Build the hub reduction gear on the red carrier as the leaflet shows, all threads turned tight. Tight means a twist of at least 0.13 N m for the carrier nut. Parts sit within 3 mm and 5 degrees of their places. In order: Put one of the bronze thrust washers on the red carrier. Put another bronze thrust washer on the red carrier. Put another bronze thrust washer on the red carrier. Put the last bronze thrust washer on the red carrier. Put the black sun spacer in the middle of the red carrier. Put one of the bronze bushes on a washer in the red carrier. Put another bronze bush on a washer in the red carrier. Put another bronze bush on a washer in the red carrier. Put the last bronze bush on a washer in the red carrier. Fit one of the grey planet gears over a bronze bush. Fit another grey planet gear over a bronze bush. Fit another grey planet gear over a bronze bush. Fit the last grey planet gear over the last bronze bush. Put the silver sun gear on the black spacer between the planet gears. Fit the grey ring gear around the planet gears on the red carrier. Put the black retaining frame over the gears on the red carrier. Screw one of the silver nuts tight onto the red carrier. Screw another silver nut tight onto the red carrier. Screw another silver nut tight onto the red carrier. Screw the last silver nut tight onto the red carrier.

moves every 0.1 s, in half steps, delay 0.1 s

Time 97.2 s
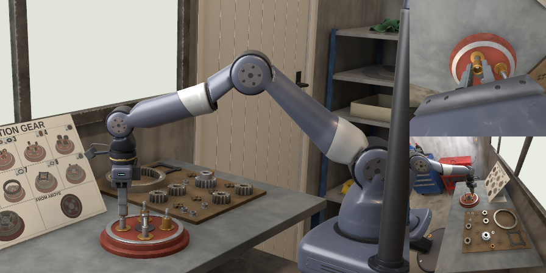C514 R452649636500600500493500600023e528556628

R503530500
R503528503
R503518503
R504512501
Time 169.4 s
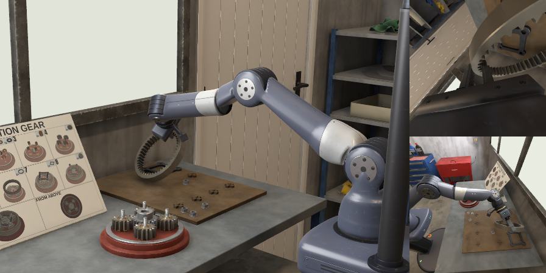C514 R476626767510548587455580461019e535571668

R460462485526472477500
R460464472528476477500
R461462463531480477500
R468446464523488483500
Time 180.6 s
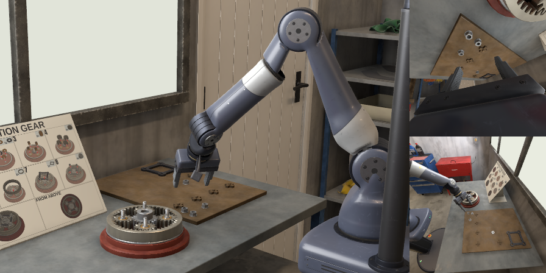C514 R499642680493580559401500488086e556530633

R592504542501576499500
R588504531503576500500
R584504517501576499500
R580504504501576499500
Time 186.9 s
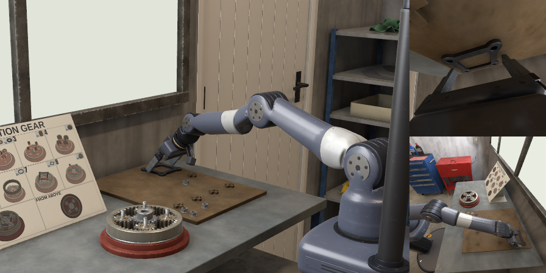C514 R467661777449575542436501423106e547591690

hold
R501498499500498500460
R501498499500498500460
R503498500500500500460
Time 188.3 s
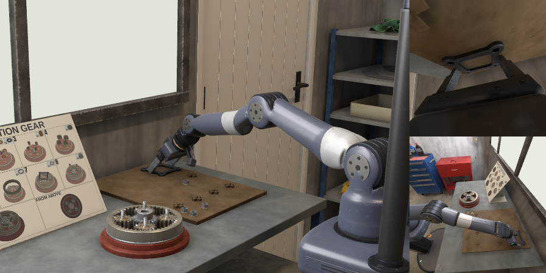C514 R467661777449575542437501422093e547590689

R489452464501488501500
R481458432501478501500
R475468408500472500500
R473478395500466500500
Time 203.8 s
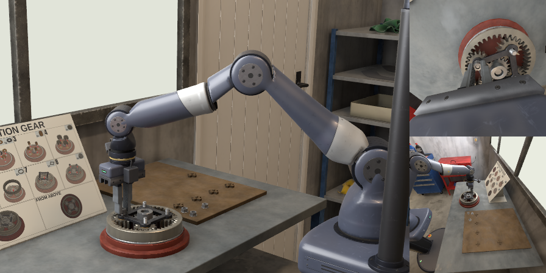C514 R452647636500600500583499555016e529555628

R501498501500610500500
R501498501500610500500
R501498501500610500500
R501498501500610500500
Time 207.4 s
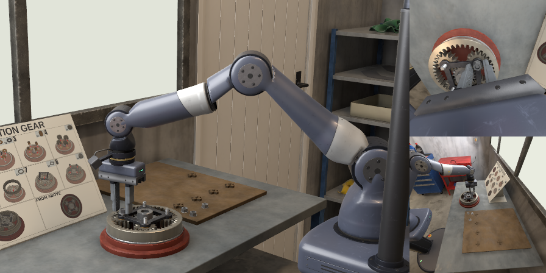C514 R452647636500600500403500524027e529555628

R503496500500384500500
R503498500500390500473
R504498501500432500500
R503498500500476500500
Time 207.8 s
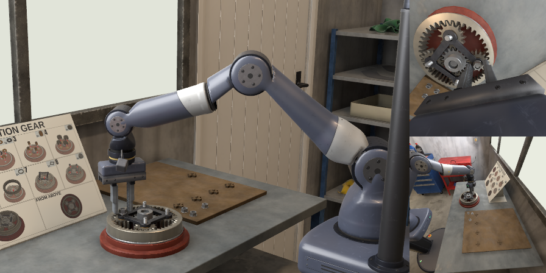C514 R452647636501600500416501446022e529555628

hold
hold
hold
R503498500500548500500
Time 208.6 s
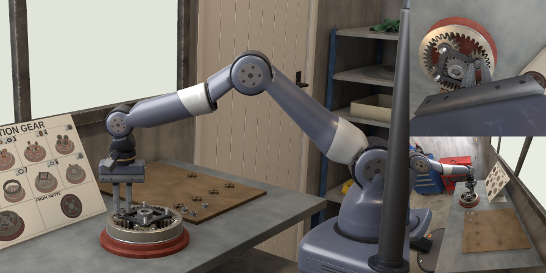C514 R452647636501600500401501517016e529555628

R501498501501616501500
R501498501501614501500
R501498501501614501500
R501498501501614501500
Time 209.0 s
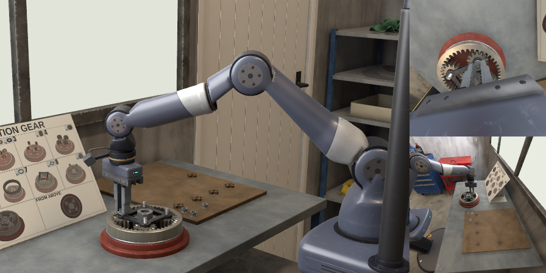C514 R452647636501600500450500587016e529555627

R501498501501614501500
R501498501501614501500
R501498501501616501500
R501498501501616501500
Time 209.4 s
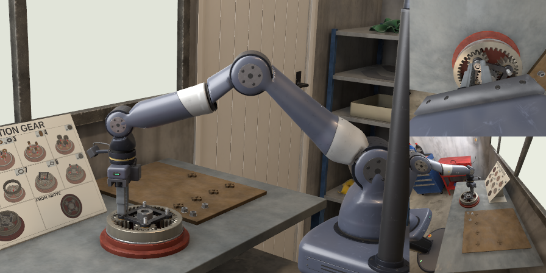C514 R452647636501600500535499594016e529555628

R501498501501614501500
R501498501501614501500
R501498501501616501500
R501498501500614500500
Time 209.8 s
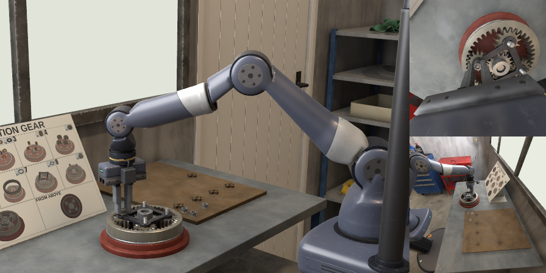C514 R452647636501600500594499534016e529555627

R503498503500614500500
R503498503501616501500
R503498503501614499500
R503498503501616499500
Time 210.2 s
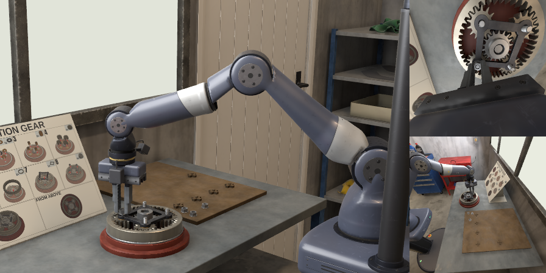C514 R452647636501600500587499450016e528555628

R503498503501616501500
R503498503501616501500
R503498503501606499500
R503498503501566499500
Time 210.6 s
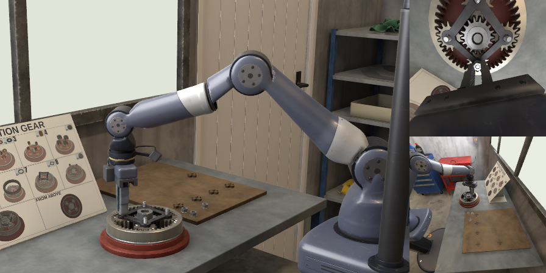C514 R452647636501600500519500402016e528555628

R503498503501522501500
R503498503501504501500
hold
R503498503500498500511
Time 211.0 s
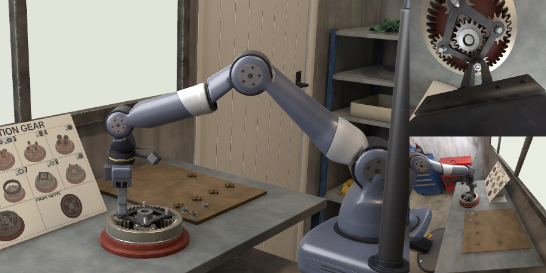C514 R452647636500600500509500400016e529555628

R503498503500488500500
R503498500500474500500
R503498497500456500500
R504498498500436500500
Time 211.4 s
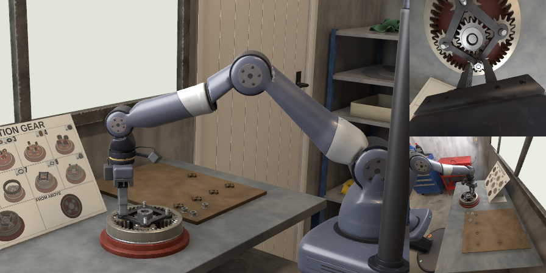C514 R452647636501600500528500404027e528555628

R503498500500412500500
R501498501500394500500
R503498500500386500500
R503498500500384500500
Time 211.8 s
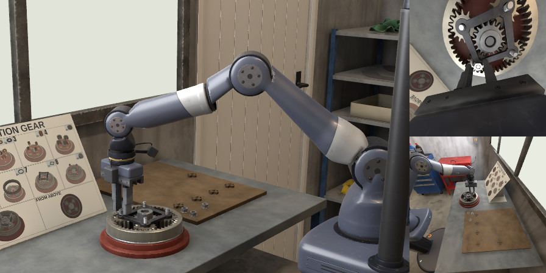C514 R452647636501600500586499449027e528555628

R503498500500382500500
R503498500500384500500
R503498500499382501500
R501498501499384501500
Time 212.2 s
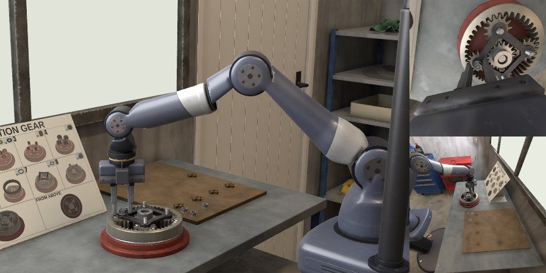C514 R452647636500600501594499535027e529555627

R503498503500384500500
R504498501500384500500
R503498500500382500500
R503498500500384500500
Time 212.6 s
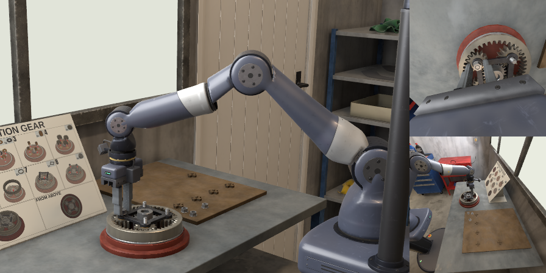C514 R452647636500600500533500595027e529555628

R503498500500382500500
R503498500500384500500
R503496500500382500500
R503498500500384500500
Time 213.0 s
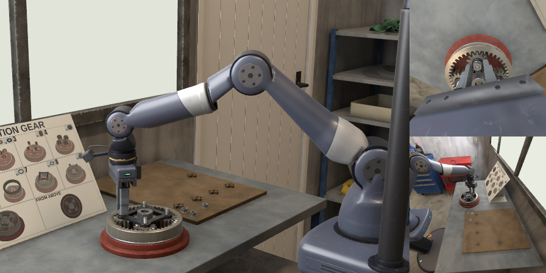C514 R452647636500600500447500585027e529555628

R501498501500384500500
R501498501500382500500
R503498500500382500500
R503498500500384500500
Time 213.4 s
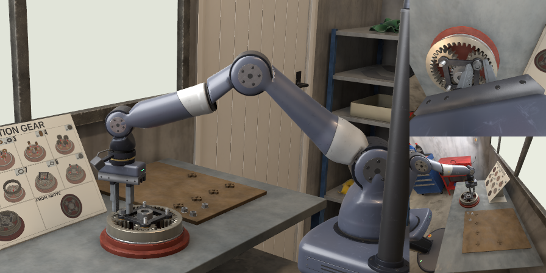C514 R452647636501600500401501512027e528555628

R503498500500384500500
R503498500500390500473
R503498500500434500500
R503498500499476501500
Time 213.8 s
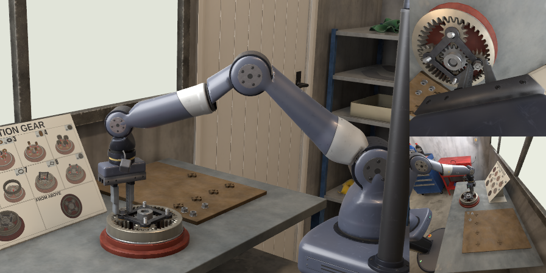C514 R452647636501600500418501443017e528555627

hold
R501498501500500500500
hold
hold
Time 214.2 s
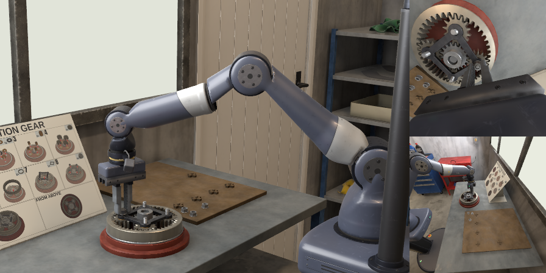C514 R452647636501600500419501442016e528555628

R503498500501548501500
R503498500501598501500
R501498501500614500500
R501498501500614500500
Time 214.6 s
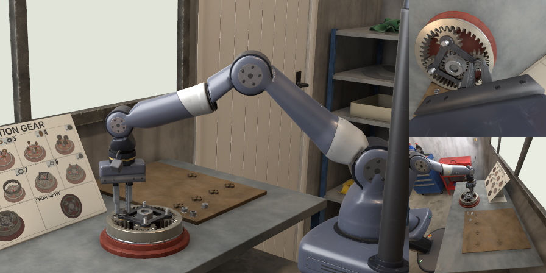C514 R452647636501600500400501496016e528555628

R501498501501614501500
R501498501501614501500
R501498501500616500500
R501498501500616500500
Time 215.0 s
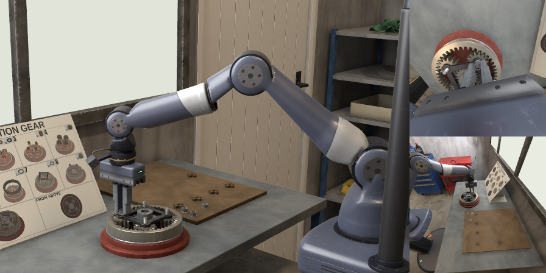C514 R452647636501600500432500573016e529555628

R501498501501616501500
R501498501501614501500
R501498501500614500500
R501498501500616500500
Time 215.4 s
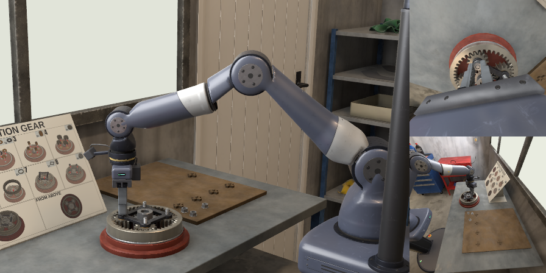C514 R452647636501600500513500599016e529555628

R501498501501616501500
R501498501501614501500
R501498501500614500500
R501498501500614500500
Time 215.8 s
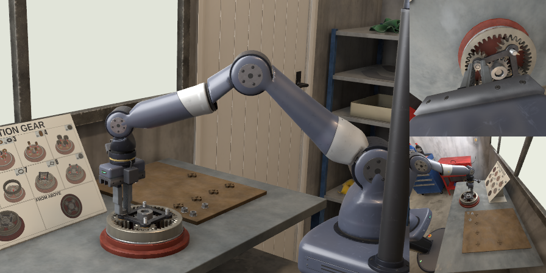C514 R452647636501600500585499553016e528555628

R501498501500614500500
R503498503500616500500
R503498503501614499500
R503498503501616499500
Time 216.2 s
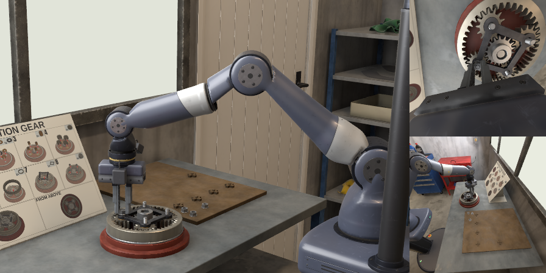C514 R452647636501600500596499471016e528555628

R503498503501616501500
R503498503501614501500
R503498503500614500500
R503498503500606500500
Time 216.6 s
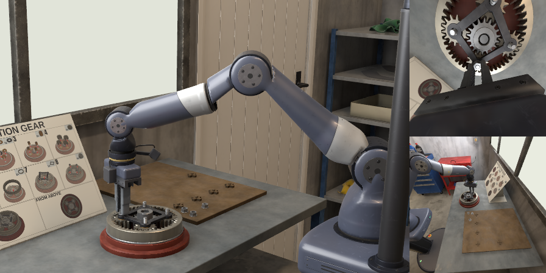C514 R452648636500600500539500408016e528555628

R503498503501568499500
R503498503501526499500
hold
hold
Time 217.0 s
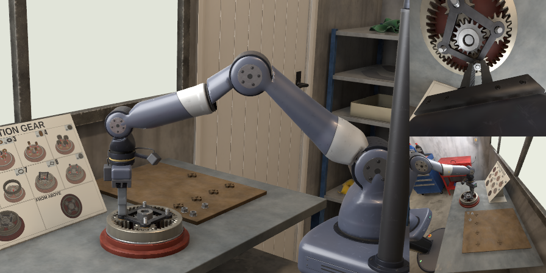C514 R452648636501600500509500400016e528555628

R503498503500488500511
R503498503500472500500
R503498503500454500500
R503498500500436500500
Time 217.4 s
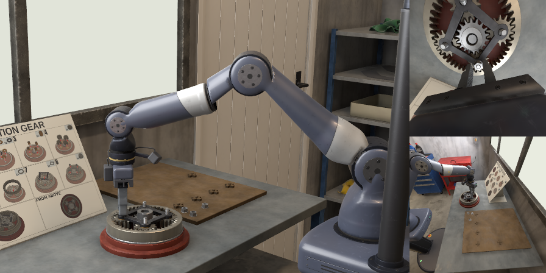C514 R452648636501600500528500404027e528556628

R503498497500412500500
R504498498500394500500
R503498500500386500500
R501498501500384500500
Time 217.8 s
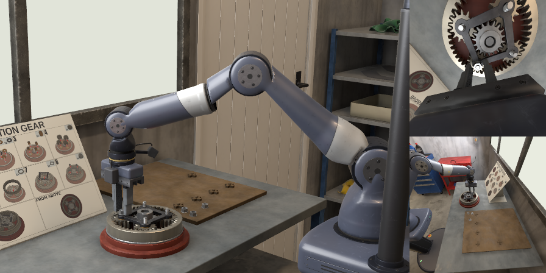C514 R452647636501600501586499449027e528555628

R503498500500382500500
R503498500499382501500
R503498500499384501500
R503498503500382500500
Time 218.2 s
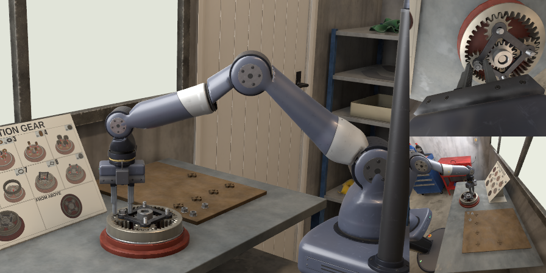C514 R452648636500600500594500535027e529555627

R503498500501384499500
R503498500500384500500
R503498500499384499500
R503498503500384500500
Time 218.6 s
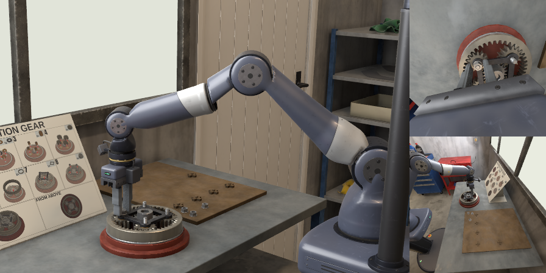C514 R452648636501600500532499595027e528555628

R503498500500382500500
R503496500500382500500
R503498500500384500500
R503498500500384500500
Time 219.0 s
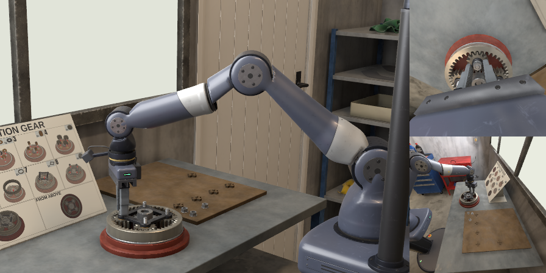C514 R452648636500600501447500585027e529555628

R503498500500384500500
R503498500500384500500
R501498501500382500500
R501498501500384500500
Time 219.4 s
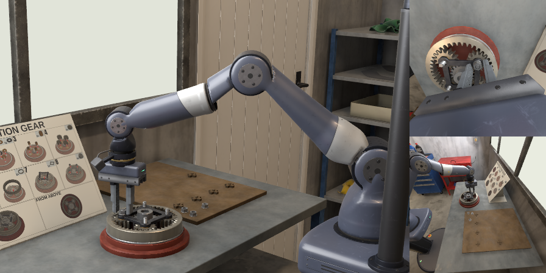C514 R452648636500600501401500513027e528555628

R503498500500382500500
R503498500500390500473
R503498500500434500500
R503498500500476500500
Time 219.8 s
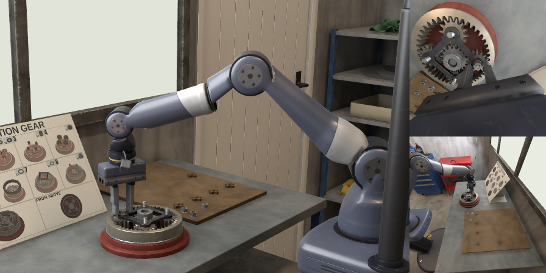C514 R452648636501600501418501443017e528555628

hold
hold
hold
R503498500500550500500
R503498500500598500500
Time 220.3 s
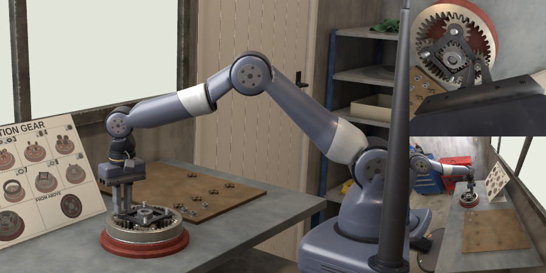C514 R452648636501600501416501446016e528555628

R503498500500612500500
R503498500500614500500
R503498500500614500500
R501498501500616500500
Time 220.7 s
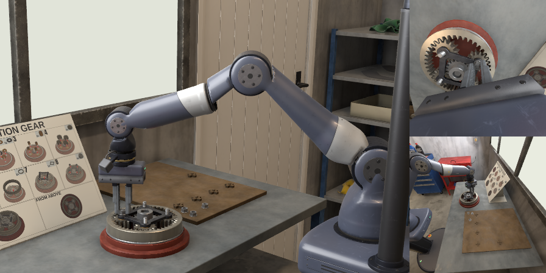C514 R452648636501600500404500528016e528555628

R501498501500616500500
R501498501501614501500
R501498501501614501500
R501498501500616500500
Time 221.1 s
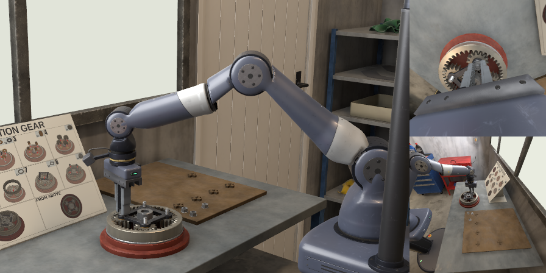C514 R452648636501600501459500591016e528555627

R501498501500616500500
R501498501501616501500
R501498501501614501500
R501498501501614501500
